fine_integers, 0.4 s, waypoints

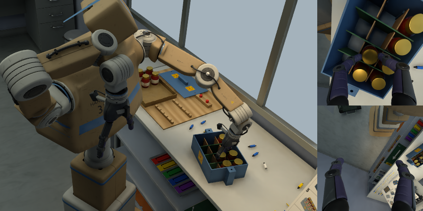R 266 -223 510, 0 0 -100, 0 100 0, 126, tips 0 -74 146, 0 74 147. L 432 359 82, -21 6 -98, 23 97 1, 37, tips 0 26 146, 0 -27 146. Base. Camera 741 -852 1222, -39 71 -59, 85 53 7
26590,-22268,51019,-24,-31394,-7,12610,0,-7439,14612,0,7364,14674,43237,35924,8156,-3296,-29026,-511,3667,0,2636,14594,0,-2690,14641,0,0,0

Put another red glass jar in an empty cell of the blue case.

26648,-22243,51011,-26,-31399,-8,12610,0,-7436,14613,0,7360,14675,43234,35891,8179,-3302,-29027,-488,4189,0,2963,14591,0,-2965,14629,7,-4,-2
